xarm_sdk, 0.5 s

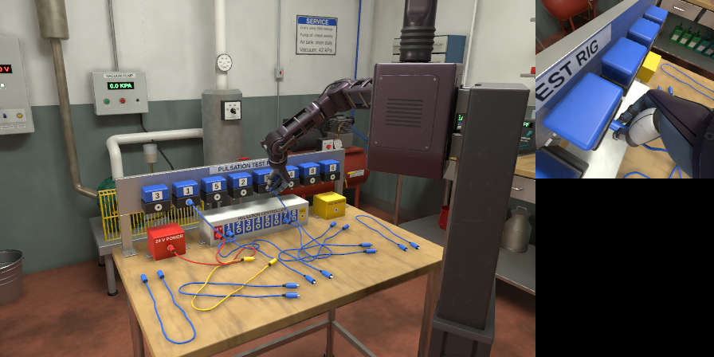R 553 -302 981, 50 13 -86, -45 -81 -38, 6, tips 13 27 105, 18 47 107, 1 44 106, -10 38 102, -23 40 92. Base. Camera -100 861 1414, 48 -83 -28, -87 -50 0
arm.set_servo_cartesian([552.5, -301.7, 981.0, -156.2, -20.2, -37.6])
arm.set_gripper_position(62)
arm.move_thumb(12.6, 26.7, 105.2)
arm.move_index(18.1, 46.8, 106.8)
arm.move_middle(1.3, 43.6, 106.3)
arm.move_ring(-9.7, 37.8, 101.7)
arm.move_little(-23.2, 40.2, 91.9)
base.move(0.0, 0.0, 0.0)

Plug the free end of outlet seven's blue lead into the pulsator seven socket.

arm.set_servo_cartesian([552.0, -301.5, 981.1, -156.2, -20.0, -37.7])
arm.set_gripper_position(245)
arm.move_thumb(12.5, 21.2, 104.0)
arm.move_index(17.4, 59.6, 105.3)
arm.move_middle(2.6, 57.9, 105.2)
arm.move_ring(-11.4, 55.8, 102.7)
arm.move_little(-23.7, 59.0, 92.0)
base.move(0.1, 0.0, 0.0)
